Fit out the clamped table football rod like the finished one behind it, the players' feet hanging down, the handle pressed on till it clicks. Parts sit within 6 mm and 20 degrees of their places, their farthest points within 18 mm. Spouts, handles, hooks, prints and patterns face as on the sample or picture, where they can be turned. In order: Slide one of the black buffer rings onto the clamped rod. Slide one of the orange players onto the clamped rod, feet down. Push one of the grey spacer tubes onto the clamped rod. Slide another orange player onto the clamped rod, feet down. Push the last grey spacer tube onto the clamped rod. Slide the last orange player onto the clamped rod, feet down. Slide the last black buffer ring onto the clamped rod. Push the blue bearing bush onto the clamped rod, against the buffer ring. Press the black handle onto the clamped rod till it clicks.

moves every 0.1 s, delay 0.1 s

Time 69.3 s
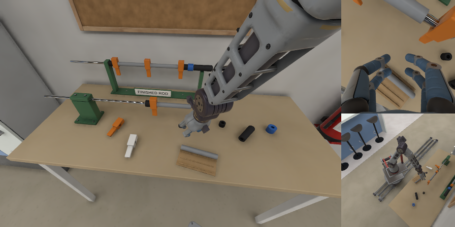C544 R521616348492592538589490544032t519476646i518524646m482523647r482476647e539480271 E530544

R499504491493484492500
R499503490494484492500
R500503490494484492500
R500504489495484492500
R501504488496483492500
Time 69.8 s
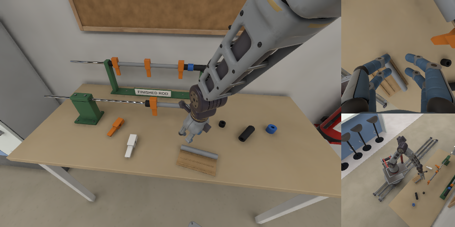C544 R521618343496596527574485565032t519476646i518524646m482523647r482476647e537481272 E530544

R501505486496482492500
R502505486496482492500
R502506485496481492500
R503507484497481493500
R503508486497484494500
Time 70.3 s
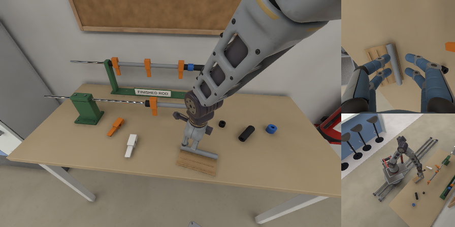C544 R522621335503598519544481588032t519476646i518524646m482523647r482476647e535481272 E530544

R503508490498488496500
R502506495498493497500
hold
hold
hold
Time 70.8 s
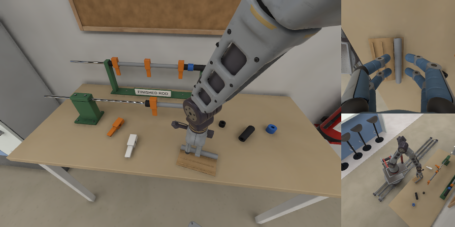C544 R523623332506598517530482594032t519476646i518524646m482523647r482476647e534481273 E530544

R500510502
R501520503
R501525504500501500500
R501520503
R500516503
R500512502501500501500
